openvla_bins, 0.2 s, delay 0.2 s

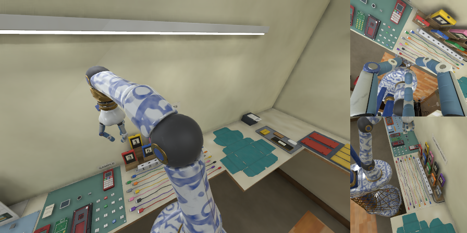R -244 88 508, -3 83 56, 89 -23 39, 34, tips 0 -25 147, 22 12 147, -22 13 147. Base. Head -26 35. Camera 768, 0 -82 -57

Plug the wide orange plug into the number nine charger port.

128 140 137 128 128 128 62 128 128 128 128 128 128 128 128 128 128 128 128 128 128
